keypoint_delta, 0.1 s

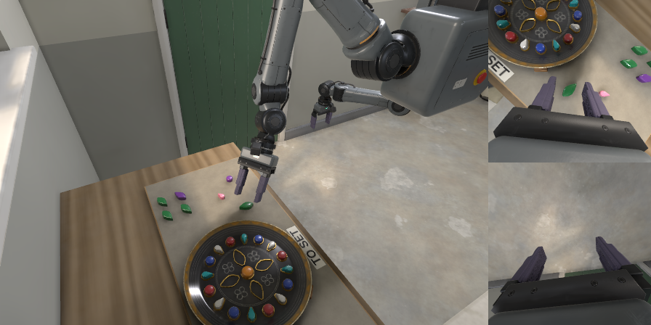R 421 833 1354, 0 100 0, -88 0 -47, 94. L 9 562 546, -28 81 -51, -87 0 49, 50. Base. Camera 1410, 0 64 77, 100 1 0

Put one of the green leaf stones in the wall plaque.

R500500501499499500499500500 L499492483507520548493520528 B500500500
